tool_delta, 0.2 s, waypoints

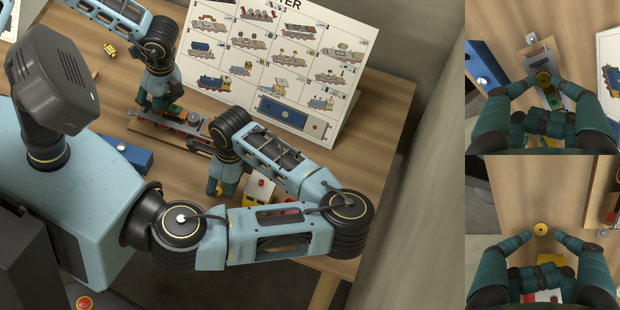R 67 1417 824, 0 100 0, 36 0 93, 32, tips 19 -24 131, 19 24 131, -19 -19 81, -19 12 105. L -79 1369 997, 0 100 -1, 70 1 71, 18, tips 19 18 131, 19 -16 131, -19 19 81, -19 -12 105. Base. Camera 1459, 5 84 54, 100 -6 0

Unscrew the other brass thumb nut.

R500500500500500500501i500501500m500498504r500509487 L504511499500500423486t499496500i500505501m500501504r500491487 B500500500
